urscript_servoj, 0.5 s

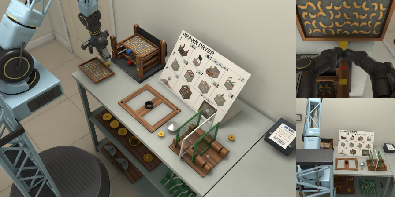R joints 2 39 20 132 -83 16 12, 553 122 64, 16 -2 -99, 13 99 1, 0, tips 0 -15 173, 30 98 174, 0 5 172, -30 94 176. Torso joints 590. Camera -138 -921 1066, 47 48 -74, 71 -71 0
servoj([0.0392, 0.6843, 0.3547, 2.2996, -1.4486, 0.2743, 0.2092])
rq_move(255)
set_thumb([0.000, -0.015, 0.173])
set_index([0.030, 0.098, 0.174])
set_middle([0.000, 0.005, 0.172])
set_ring([-0.030, 0.094, 0.176])
set_torso([0.590])

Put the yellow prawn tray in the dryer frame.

servoj([-0.0877, 0.6393, 0.3499, 2.3802, -1.4179, 0.3127, 0.6661])
rq_move(233)
set_thumb([0.000, -0.019, 0.176])
set_index([0.030, 0.120, 0.161])
set_middle([0.000, 0.017, 0.178])
set_ring([-0.030, 0.124, 0.158])
